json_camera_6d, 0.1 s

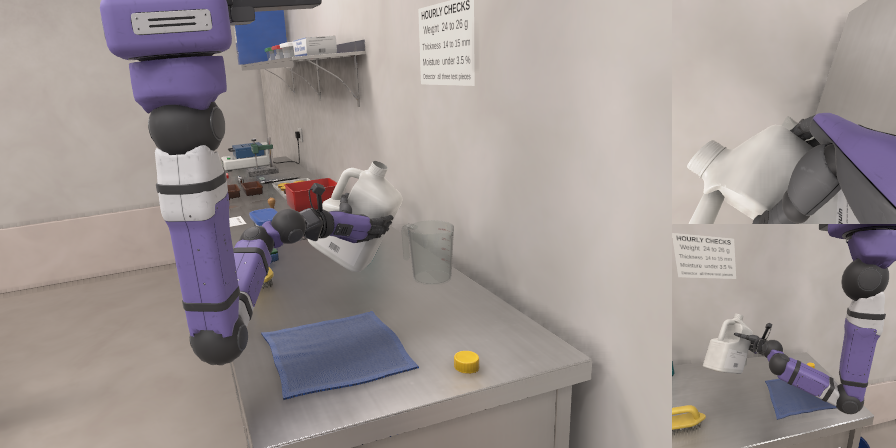R 77 -41 1304, 37 -43 82, 87 47 -15, 93, tips 13 -9 122, 20 109 116, 3 110 120, -14 111 116, -29 103 98. Base. Camera 579, -8 -95 -29
{"arm": {"position": [0.077, -0.041, 1.304], "rotation": [0.320, -0.772, -0.550, 0.871, 0.468, -0.150], "gripper": 0.093, "thumb": [0.013, -0.009, 0.122], "index": [0.020, 0.109, 0.116], "middle": [0.003, 0.110, 0.120], "ring": [-0.014, 0.111, 0.116], "little": [-0.029, 0.103, 0.098]}, "base": [0.000, 0.000, 0.000]}

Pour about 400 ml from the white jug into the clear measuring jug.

{"arm": {"position": [0.063, -0.056, 1.349], "rotation": [0.394, -0.706, -0.589, 0.850, 0.524, -0.060], "gripper": 0.090, "thumb": [0.021, 0.036, 0.120], "index": [0.020, 0.089, 0.121], "middle": [0.004, 0.101, 0.122], "ring": [-0.014, 0.104, 0.119], "little": [-0.029, 0.091, 0.104]}, "base": [0.000, 0.000, 0.000]}
